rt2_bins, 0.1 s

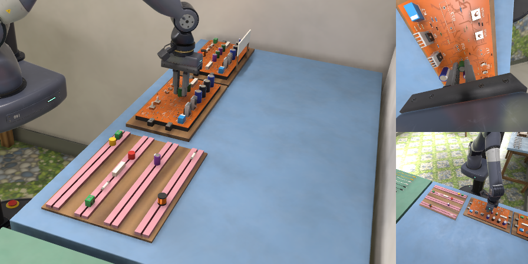R 429 357 53, 0 -1 -100, -98 -19 0, 15. Base. Camera 1107 -740 696, -41 75 -52, 85 52 6

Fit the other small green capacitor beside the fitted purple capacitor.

0 128 128 126 128 128 128 255 128 128 128
